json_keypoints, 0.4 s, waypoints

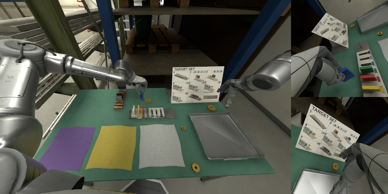R 594 -345 253, 0 0 -100, 99 -14 0, 104, tips 9 -10 133, 25 112 135, 7 113 135, -11 113 131. L 645 130 170, -1 0 -100, -60 80 0, 0, tips 17 -39 134, 17 -59 135, 7 -49 68, -11 -47 60. Base. Head 10 44. Camera 137 14 635, 71 13 -70, 18 -98 0
{"right": {"points": [593.6, -344.6, 373.0, 532.3, -336.2, 253.0, 654.9, -353.0, 253.0], "thumb": [8.8, -10.0, 133.1], "index": [24.9, 112.2, 134.9], "middle": [6.5, 112.7, 135.3], "ring": [-11.4, 113.1, 131.3]}, "left": {"points": [645.6, 130.4, 289.5, 639.0, 138.4, 169.6, 651.0, 122.4, 169.5], "thumb": [16.6, -38.5, 133.9], "index": [17.5, -59.0, 135.4], "middle": [7.0, -48.6, 67.7], "ring": [-10.7, -47.0, 60.1]}, "base": [0.0, 0.0, 0.000], "head": [0.176, 0.768]}

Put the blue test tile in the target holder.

{"right": {"points": [593.6, -344.9, 372.9, 532.3, -336.6, 252.9, 654.9, -353.3, 252.9]}, "left": {"points": [603.9, 50.6, 279.1, 600.6, 60.5, 159.2, 605.6, 41.2, 159.1], "thumb": [18.0, -54.7, 128.5], "index": [20.3, -42.0, 128.4], "middle": [7.0, -48.5, 67.4], "ring": [-10.6, -46.3, 60.5]}, "base": [0.1, 0.0, 0.000], "head": [0.176, 0.771]}
